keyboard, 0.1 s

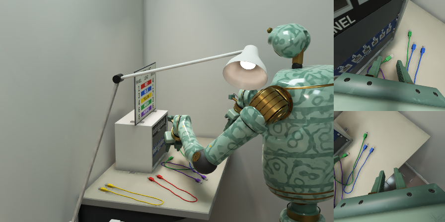R 295 580 1949, -34 87 37, 74 0 68, 26. L 30 650 1873, -18 75 64, 97 1 25, 41. Base. Camera 1534, 0 24 97, 100 0 0

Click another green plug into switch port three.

R> d1 s1
